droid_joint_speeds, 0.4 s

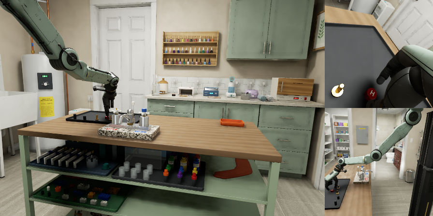R joints 4 35 45 31 -56 -57, 752 54 865, 0 1 -100, 76 65 0, 23, tips 20 27 149, 20 85 150, 8 52 81, -13 49 73. Torso joints 786. Base. Camera -400 -786 1143, 92 35 -17, 36 -93 2

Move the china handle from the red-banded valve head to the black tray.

[0.04, -0.38, 0.91, -0.32, -0.28, 0.69, 0.79, 0.000, 0.004, 0.000, 0.000, 0.000, 0.000, 0.000, -0.002, 0.010, 0.000, 0.000, 0.008, 0.000, 0.000, 0.000, 0.000]
